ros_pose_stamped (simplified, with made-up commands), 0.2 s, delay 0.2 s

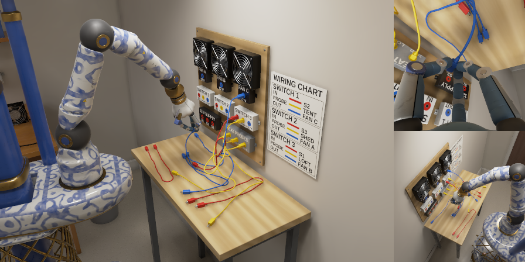R 499 134 152, 34 17 -93, -50 87 -2, 5, tips 0 -22 145, 3 1 146, -7 1 148. Base. Camera 179 -1123 771, 23 87 -44, 96 -28 -4
pose: {position: {x: 0.4994, y: 0.1344, z: 0.1519}, orientation: {x: -0.255, y: 0.947, z: 0.041, w: 0.189}}
gripper: {position: 0.0047}
thumb: {thumb_x: 0.0000, thumb_y: -0.0218, thumb_z: 0.1449}
index: {index_x: 0.0025, index_y: 0.0009, index_z: 0.1459}
middle: {middle_x: -0.0066, middle_y: 0.0010, middle_z: 0.1478}
base: {forward: 0.0000, left: 0.0000, turn_left: 0.000}

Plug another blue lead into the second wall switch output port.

pose: {position: {x: 0.4570, y: 0.1769, z: 0.0922}, orientation: {x: -0.392, y: 0.909, z: 0.051, w: 0.135}}
gripper: {position: 0.0265}
thumb: {thumb_x: 0.0000, thumb_y: 0.0011, thumb_z: 0.1329}
index: {index_x: -0.0275, index_y: -0.0161, index_z: 0.1179}
middle: {middle_x: 0.0284, middle_y: -0.0161, middle_z: 0.1159}
